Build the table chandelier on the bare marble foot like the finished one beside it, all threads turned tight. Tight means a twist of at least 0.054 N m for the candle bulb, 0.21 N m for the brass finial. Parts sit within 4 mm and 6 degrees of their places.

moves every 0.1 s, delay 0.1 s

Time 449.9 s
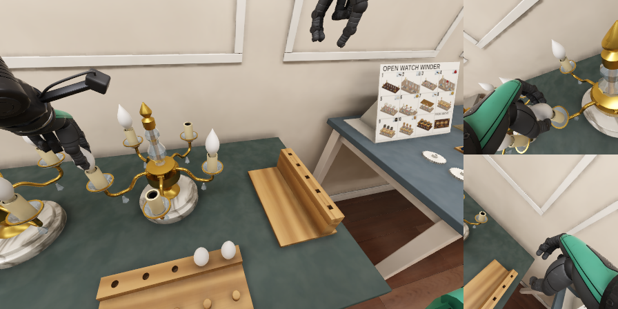C540 R551514361500600500457500590044t515517624i524576625m506576625r490540566l479539560e606510283 L423567323502600501558500419029t516476624i524432625m506432625r490460565l479461559e380529239 E486532

L500500500500519500500t500481495i499510497m500510497r500500497
L500500499501523500500i499510497r500500497l501499497
L500500499501522500500r500500497e495500484
L500500500500514500500r500500497l500500498
Lr500499497l500500498
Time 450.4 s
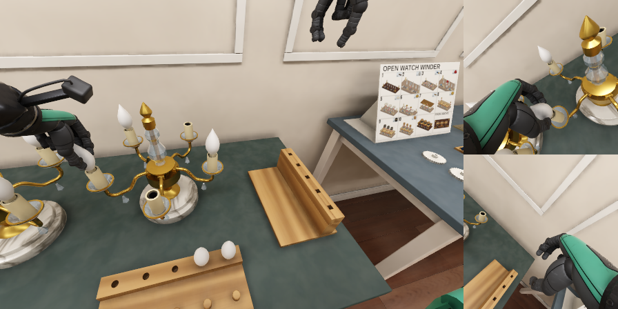C540 R551514361500600500457500590044t515517624i524576625m506576625r490540566l479539560e606510283 L423567323502600501535501406027t517474624i524432625m506433625r490460561l479460555e377530232 E486532

hold
Lr500499498l500499498
L501500499501502500500
L501500499501511499500
L500500499501519499500t498481495r499499499l500499499
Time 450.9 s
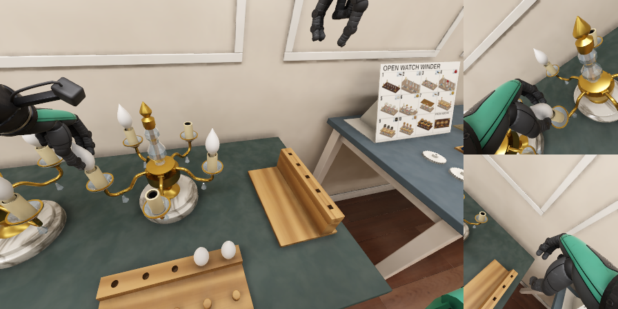C540 R551514361500600500457500590044t515517624i524576625m506576625r490540566l479539560e606510282 L423567323502600502525501403027t517475624i524433625m506433625r490459557l479459552e377530231 E486532

L500500500501515499500
hold
hold
Lt495482495r500499499
R500501499500499500500t500497500i500503500m500503500 Lt496486496i499508498m500507498
R496505495500496500500 L501500499500500500500t499495499i500503499m500502499r500499500
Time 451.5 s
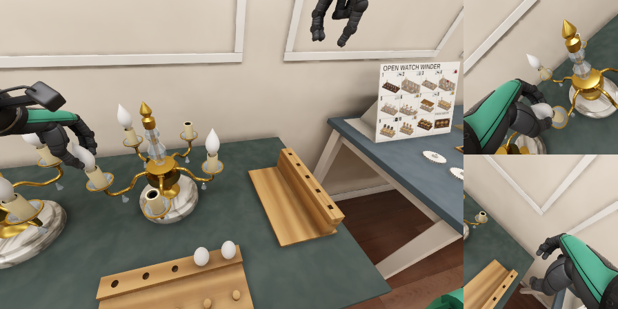C540 R551514361500600500457500590044t515517624i524576625m506576625r490540566l479539560e606510283 L423567323503600502509502400026t519474624i524432625m506434625r490458556l478459551e376531228 E486532

R491512490500492500500i500502500 L501501499500499500500t500501500i500499500m500499500r500501500
R484521483500485500500 L501501500500498500500t500501500i500499500m500499500
R478528477500479500500 L501500500500497500500t500502500i500498500m500498500
R473535471500474500500 L500500500500497500500t500502500i500498500m500498500
R470540467500472500500 L500498500500497500500t499505500i500494500m500493500r500500502l500501501
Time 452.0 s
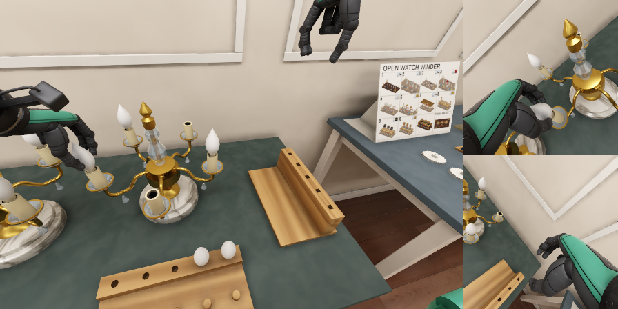C540 R547520356500600500444500583049t514515624i524579625m506579625r490540566l479539560e609515281 L423567323503600502511502401030t519476624i524431625m505432625r490458556l478458551e376531228 E486532

R468542465500470500500 L500491500t498506500m501492500r500499504
R467542465500469500500 L500480500t497504500i500496500m501495500r500501505l501502505
R467543466499469500500e502509500 L499466499r500501503l501501504
R468543466499470500500 L496455499r500502504
R468543465500470500500 L485447499500502501500t499500500r500502503l500500502
